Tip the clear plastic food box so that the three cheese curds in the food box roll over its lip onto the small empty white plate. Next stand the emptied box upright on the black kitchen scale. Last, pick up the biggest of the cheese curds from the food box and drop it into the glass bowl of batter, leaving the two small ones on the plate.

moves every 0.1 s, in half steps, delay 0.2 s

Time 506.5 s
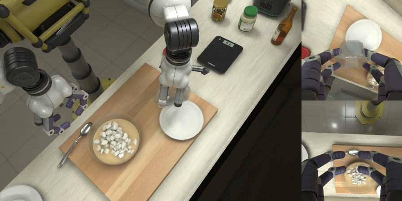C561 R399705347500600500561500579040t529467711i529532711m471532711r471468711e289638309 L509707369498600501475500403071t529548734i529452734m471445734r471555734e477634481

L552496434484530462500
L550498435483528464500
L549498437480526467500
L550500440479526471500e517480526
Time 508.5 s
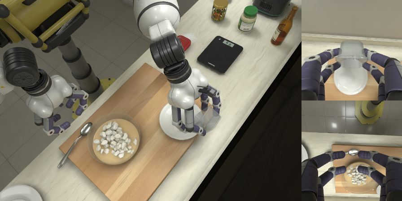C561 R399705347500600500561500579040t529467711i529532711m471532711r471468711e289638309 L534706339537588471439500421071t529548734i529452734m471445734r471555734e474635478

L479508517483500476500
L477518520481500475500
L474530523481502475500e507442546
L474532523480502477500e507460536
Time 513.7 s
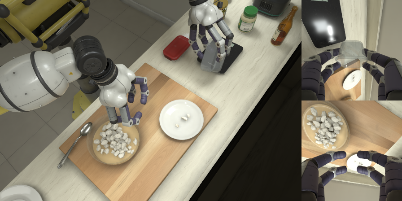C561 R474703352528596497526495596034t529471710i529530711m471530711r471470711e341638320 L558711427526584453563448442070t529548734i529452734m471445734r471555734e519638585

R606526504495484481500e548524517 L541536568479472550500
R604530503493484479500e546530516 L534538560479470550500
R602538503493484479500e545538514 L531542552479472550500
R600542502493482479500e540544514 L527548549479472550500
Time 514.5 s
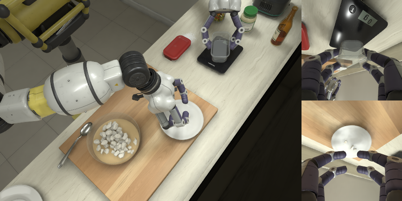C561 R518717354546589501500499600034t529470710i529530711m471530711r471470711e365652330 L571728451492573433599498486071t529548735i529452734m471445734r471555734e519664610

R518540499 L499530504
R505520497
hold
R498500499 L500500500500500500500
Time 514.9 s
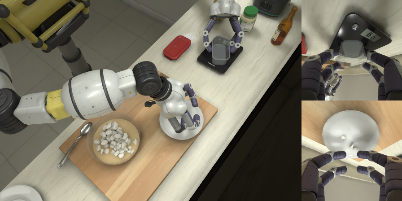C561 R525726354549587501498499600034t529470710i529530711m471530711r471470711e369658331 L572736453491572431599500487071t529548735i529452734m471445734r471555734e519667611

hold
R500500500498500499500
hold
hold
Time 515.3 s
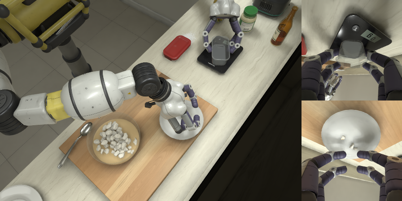C561 R525727354550587501499500600034t529470710i529530711m471530711r471470711e368658331 L572736453491572431599500487071t529548735i529452734m471445734r471555734e519667612

Lt500496499i500507499m500510499r500490499
Lt500499500i500502500m500502500r500498500
Lt500502500i500498500m500499500r500501500
Lt500504500i500496500m500497500r500503500
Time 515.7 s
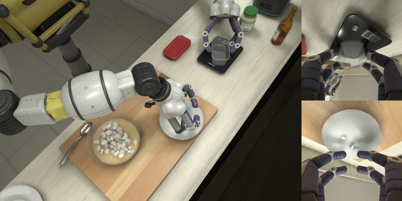C561 R525727354550587500499500600034t529470710i529530711m471530711r471470711e368658331 L572736453491572431599500487071t529548735i529452734m471445734r471556735e519667611

Lt500509500i500492500m500494500r500506500
Lt500520500i500480500m500480500r500520500
Lt500520500i500479500m500482500r500518500
Lm500491500r500509500
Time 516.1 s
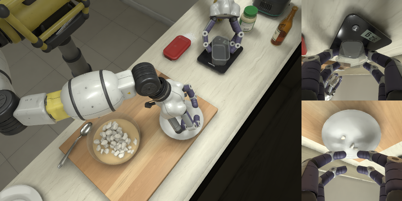C561 R525727354550587500499500600034t529470710i529530711m471530711r471470711e368658331 L572736453491572431599500487085t529556735i529446734m471440735r471561735e519667611

hold
hold
hold
hold
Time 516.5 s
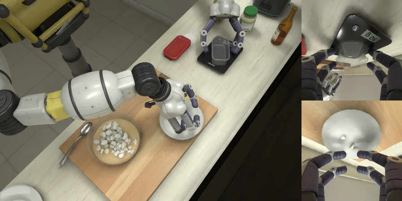C561 R525727354550587500499500600034t529470710i529530711m471530711r471470711e368658331 L572736453491572431599500487120t529573735i529427734m471426735r471574735e519667611

R500504500 L500496500
R500514500504500501500 L501482506
R501526498507498501500 L502464514
R501536498508498499500e498524493 L504434524
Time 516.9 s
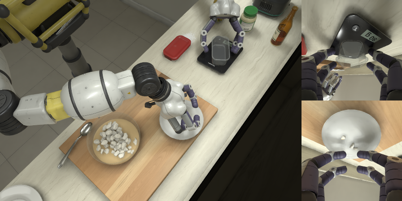C561 R525727354550587501499500600034t529470710i529530711m471530711r471470711e368658330 L572736453491572431599500487120t529573735i529427734m471427735r471574735e519667612

R501536498506498499500e497520495 L504414531
R498532499e498516496 L504400536
R500524500 L503410535
R500518500 L505430526
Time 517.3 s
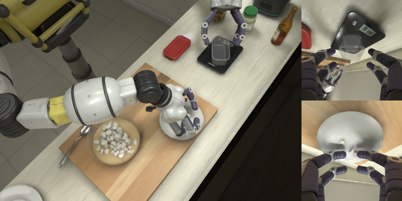C561 R526733354550587505498495600034t529470710i529530711m471530711r471470711e368662330 L573724457492572431599500488120t529573735i529427734m471427735r471574735e517664616

R500512500 L504452521e495482506
Rt500499501 L503476510e498484499
R500508500t500499502 Le500492497
hold
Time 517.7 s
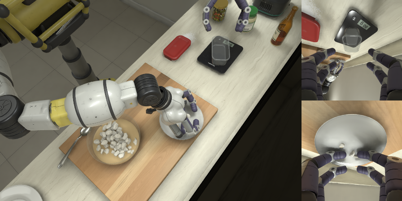C561 R525737354550587505497496600033t529471709i529530711m471530711r471470711e368664329 L573708464492572431599499487120t529573735i529427734m471427735r471574735e515658619

R500508500503500500500
L500500500
Rt500498503
hold
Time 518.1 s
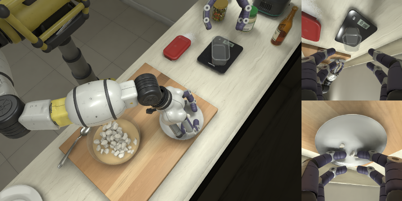C561 R525737354549587505497495600033t529471709i529530711m471530711r471470711e368664330 L574707464491572431599500487120t529573735i529427734m471427735r471574735e515658619

Rt500497503
hold
L503502500
hold
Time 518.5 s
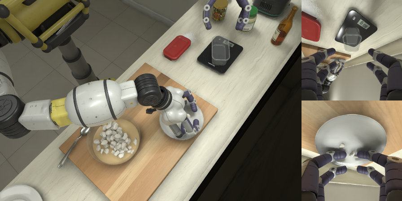C561 R525737354549587505497495600033t529471710i529530711m471530711r471470711e368664330 L573707464491572431599500487120t529573735i529427734m471427735r471574735e515658619

Rt500497503
hold
Rt500499503i500498500m500498500r500502500
Rt500503501i500495500m500495500r500505500
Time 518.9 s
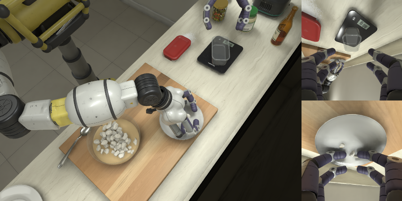C561 R525737354549587505497495600033t529471710i529530711m471530711r471470711e368664330 L574708464491572431599500487120t529573735i529427734m471427735r471574735e515658619

Rt500504500
Ri500495500m500495500r500505500
Rt500503501i500495500m500495500r500505500
Rt500502501i500495500m500495500r500505500 L500500500
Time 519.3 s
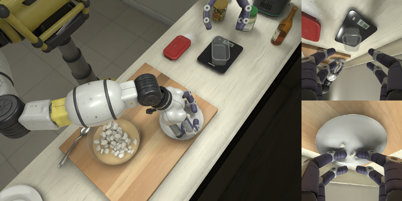C561 R525737354549587505497495600026t529474710i529526711m471525710r471475711e368664330 L574708464491572431599500487120t529573735i529427734m471427735r471574735e515658619

Rt500497501i500495500m500495500r500505500
Ri500495500m500495500r500505500
Ri500495500m500495500r500505500
Ri500495500m500495500r500505500
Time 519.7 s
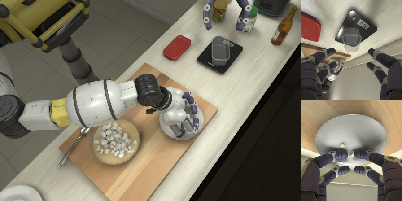C561 R525737354549587506497495600019t529476709i529520710m471520711r471480711e368664330 L574708464491572431599500487120t529573735i529427734m471427735r471574735e515658619

Ri500495500m500495500r500505500
R500508500i500496501m500495500r500505500
Ri500496501m500495500r500505500
Rt500502502i500500501m500499500r500501500
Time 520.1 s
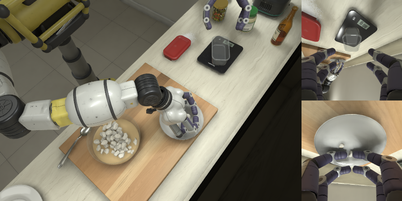C561 R526737354549587506497495600014t529474709i529514710m471513711r471486711e368664330 L574708464491572431599500487120t529573735i529427734m471427735r471574735e515658619

Rt500505501i500498499m500497498r500503498
Rt500505500i500497498m500496497r500504497
Rt500504500i500496498m500495498r500505498
R500500503
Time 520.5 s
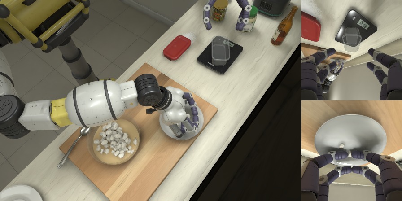C561 R525737354549587506497495600008t529478709i529511710m471511710r471489710e368664330 L574708464491572431599500487120t529573735i529427734m471427735r471574735e515658619

R500490503i500497499
R502484501t500502500m500495498r500505498
R501480498t500502500i500497500
R498476499
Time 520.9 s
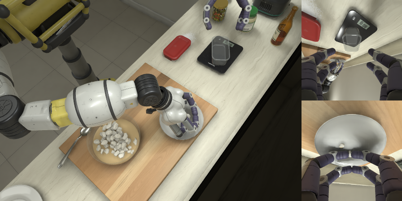C561 R526736354549587506497495600005t529479710i529510710m471511711r471489711e368664329 L574708464491572431599500487120t529573735i529427734m471427735r471574735e515658619

R500470500m500496498r500504498e499482502
R500466500e496476502
R502466501
R500476500
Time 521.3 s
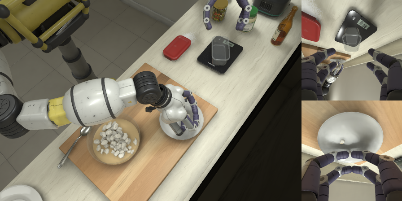C561 R526730354550586506497495600004t529480710i529510711m471511711r471489711e367661330 L574708463491572431599500487120t529573735i529427734m471427735r471574735e515658619

hold
R500498500
hold
R500500500
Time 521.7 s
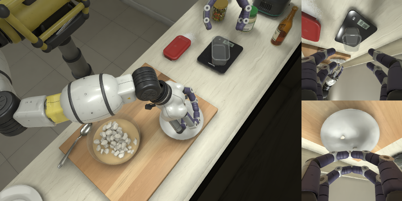C561 R526726354550587506497494600004t529480710i529509711m471511711r471489711e368659330 L574708464491572431599500487120t529573735i529427734m471427735r471574735e515658619

R494486498
R488468496
R467444490
R445428485e454462474
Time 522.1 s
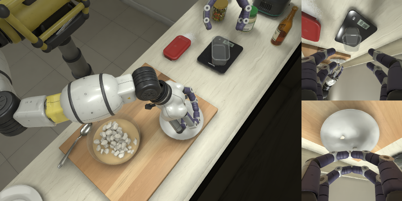C561 R525724354550587506497495600004t529480710i529509711m471511711r471489711e366658329 L574708464491572431599500487120t529573735i529427734m471427735r471574735e515658619

R427428476e431458464
R413440472
R402458469t500503499i500497498m500494498r500506498
R399472467i500496498
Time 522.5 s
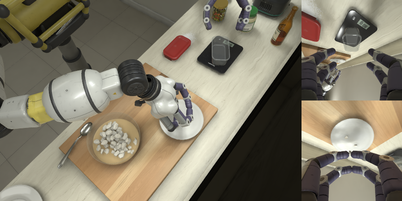C561 R513710350551586505498496600004t529480710i529509711m471511711r471489711e353650322 L574708464491572431599500487120t529573735i529427734m471427735r471574735e515658619

R395480466e404494458
R393488467m500493497r500507497e403496462
R393498467e403506465
R395508466e401512468
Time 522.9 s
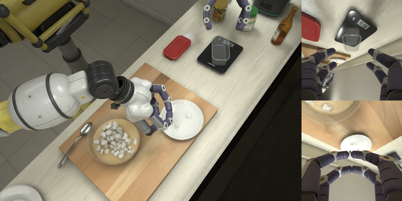C561 R492704344551586505498496600004t529480710i529509711m471510711r471489711e332649313 L574708464491572431599500487120t529573735i529427734m471427735r471574735e515658619

R396514467e404514473
R396520467e402520476
R396528467e399526480
R399538467e403526485
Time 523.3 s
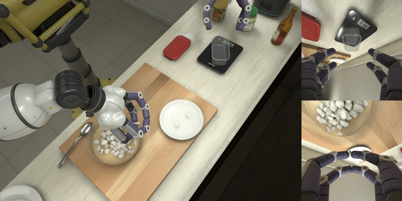C561 R472705338551586505498495600004t529480710i529509711m471510711r471490711e315651308 L574708464491572431599500487120t529573735i529427734m471427735r471574735e515658619

R410544473e412526489
R428544479e434524494
R451538485
R469530488
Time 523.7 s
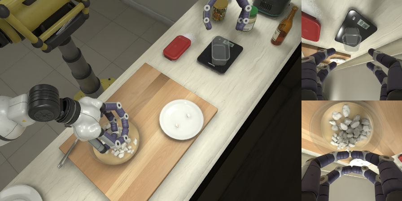C561 R451712331551586505497495600003t529480710i529509711m471510711r471490711e294657304 L574708464491572431599500487120t529573735i529427734m471427735r471574735e515658619

R484516495m500494497r500506497
Ri500497499
Rm500495498r500505498
hold
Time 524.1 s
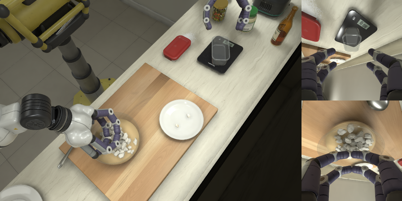C561 R444718329550586506497495600003t529480710i529509711m471510711r471490711e286660304 L574708464491572431599500487120t529573735i529427734m471427735r471574735e515658619

R500502500t500502499
R500500500t500501500i500499500m500498499r500502499
Rt500499500i500501500m500500499r500500499
Rt500497500i500503500m500502500r500498500
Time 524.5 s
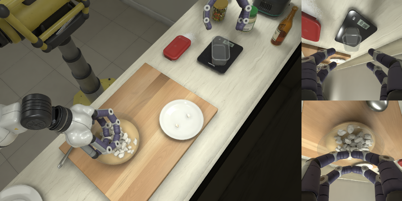C561 R444718329550587506497495600004t529480710i529509711m471511712r471489712e287660304 L574708464491572431599500487120t529573735i529427734m471427735r471574735e515658619

Rt500495500i500505500m500504500r500496500
Rt500488500i500517499m500516499r500484499
Rt500484505i500527503m500526503r500474503
Rt500483516i500527513m500527513r500473513
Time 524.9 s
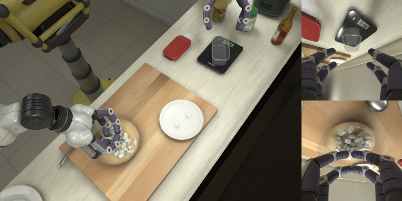C561 R444718329550587506497495600012t529476711i529514711m471514712r471486712e287660304 L574708464491572431599500487120t529573735i529427734m471427735r471574735e515658619

Rt500490513i500516512m500517512r500483512
Rt500492509i500508509m500508508r500492508
Rt500499501
Ri500501501
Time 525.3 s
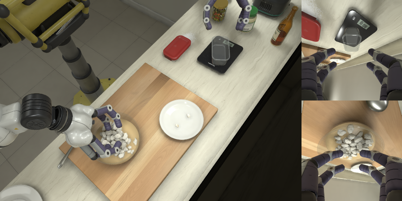C561 R444718329550587506497495600059t529457724i529542722m471542723r471458723e287660304 L574708464491572431599500487120t529573735i529427734m471427735r471574735e515658619

hold
Rt500500499
hold
R500498500
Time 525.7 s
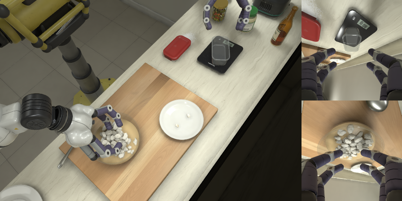C561 R444718329550587506497495600062t529457725i529544725m471544725r471456725e287660304 L574708464491572431599500487120t529573735i529427734m471427735r471574735e515658619

hold
R500496500
R500494500
R500478500
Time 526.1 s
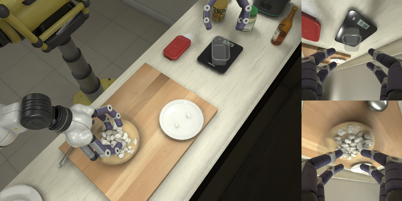C561 R444718329550587506497495600062t529456725i529544725m471544725r471456725e287660304 L574708464491572431599500487120t529573735i529427734m471427735r471574735e515658619

R499456502
R488426509e496470505
R474404517e489460507
R458398528e477464507
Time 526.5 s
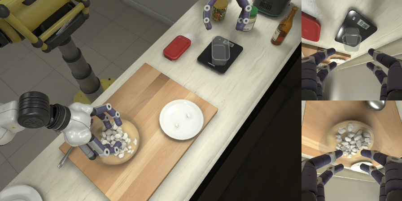C561 R443711329550586506497494600062t529456725i529544725m471544725r471456725e286657304 L574708464491572431599500487120t529573735i529427734m471427735r471574735e515658619

R443408537e468468508
R444430535
R457458530
R475480519
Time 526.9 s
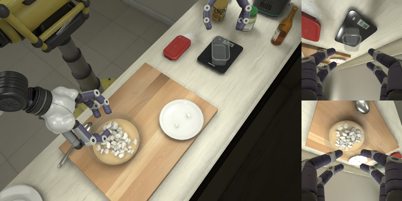C561 R435693335550586506497495600062t529456725i529544725m471544725r471456725e282651305 L574708464491572431599500487120t529573735i529427734m471427735r471574735e515658619

hold
hold
hold
R498502499
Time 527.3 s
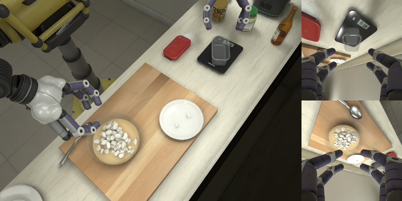C561 R429687339550586506497495600062t529456725i529544725m471544725r471456725e278649306 L574708464491572431599500487120t529573735i529427734m471427735r471574735e515658619

hold
hold
R498500499
hold
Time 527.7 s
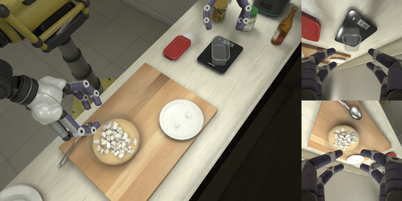C561 R429687339550587506497495600062t529456725i529544725m471544725r471456725e278649306 L574708464491572431599500487120t529573735i529427734m471427735r471574735e515658619

hold
hold
hold
hold
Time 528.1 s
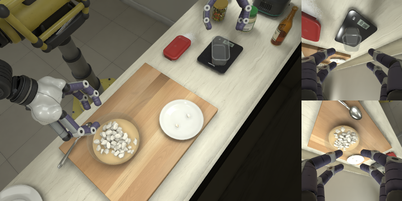C561 R429687339550587506497495600062t529456725i529544725m471544725r471456725e278650306 L574708464491572431599500487120t529573735i529427734m471427735r471574735e515658619

hold
hold
hold
hold
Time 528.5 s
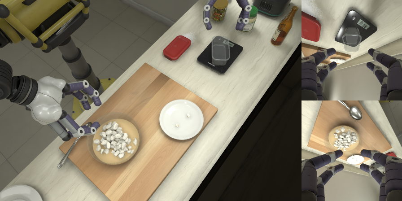C561 R429687339550587506497495600062t529456725i529544725m471544725r471456725e278650306 L574708464491572431599500487120t529573735i529427734m471427735r471574735e515658619

hold
hold
hold
hold
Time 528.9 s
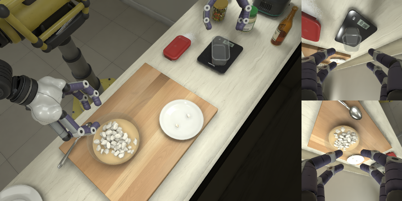C561 R429687339550587506497495600062t529456725i529544725m471544725r471456725e278650306 L574708464491572431599500487120t529573735i529427734m471427735r471574735e515658619

hold
hold
hold
hold
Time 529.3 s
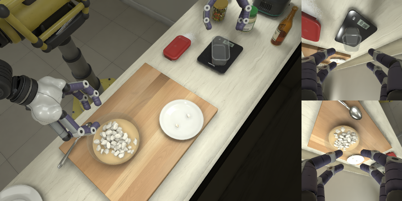C561 R429687339550587506497495600062t529456725i529544725m471544725r471456725e278650306 L574708464491572431599500487120t529573735i529427734m471427735r471574735e515658619

done
